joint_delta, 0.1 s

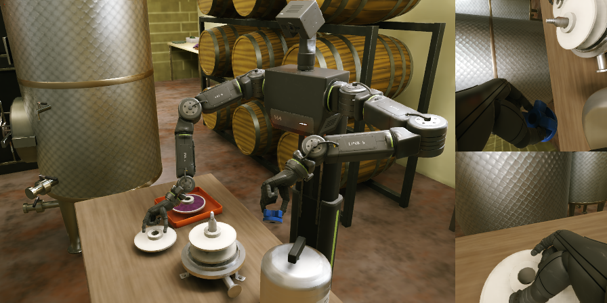R joints 76 28 -140 74 -7 -44 -159, 631 -213 56, 54 49 -68, 67 -74 0, 44, tips 13 1 105, 12 77 106, 5 37 63, -8 33 56, -18 33 50. L joints 82 68 -92 118 36 -44 2, 568 263 303, 58 39 -71, -56 83 0, 14, tips 13 -19 104, 13 -54 105, 5 -38 53, -9 -36 47, -19 -35 43. Torso joints 926. Camera 1203 744 802, -65 -66 -38, -71 71 -1

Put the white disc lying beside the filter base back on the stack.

R473487505463486509515500t500500500i500500500m500500500r500500500l501500499 L500500500500500500500486t501485496i502516495m500500501r500501500l500500500
